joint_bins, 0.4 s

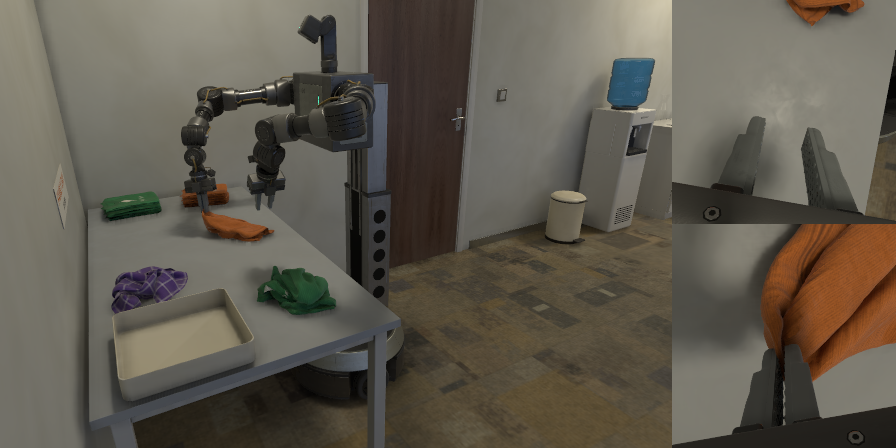R joints 89 14 -117 81 -55 7 102, 560 -111 885, -1 15 -99, -84 54 9, 4. L joints 90 60 -101 122 -58 6 62, 431 266 990, 1 -43 -90, -100 -1 -1, 30. Torso joints 810. Base. Camera 840 1627 1454, -41 -84 -36, -89 45 -2

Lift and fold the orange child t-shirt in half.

113 117 118 66 136 164 90 3 128 128 128 128 128 128 128 70 128 128 128 128
